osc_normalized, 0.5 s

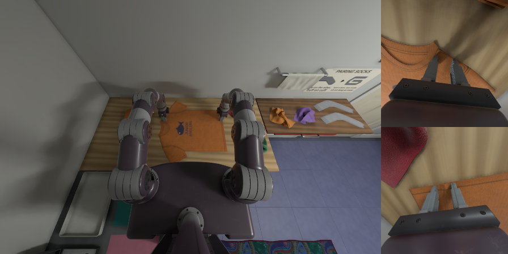R 575 -233 815, 1 -1 -100, -100 0 -1, 33. L 572 209 814, 0 -1 -100, 100 1 0, 33. Base. Head 0 60. Camera 9 16 1654, 50 -1 -87, 0 -100 1

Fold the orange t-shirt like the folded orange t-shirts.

[0.000, 0.000, 0.000, 0.008, 0.002, -0.002, 0.44, 0.002, 0.000, 0.000, -0.003, 0.002, 0.000, 0.44, 0.000, 0.000, 0.000, 0.000, 0.000]
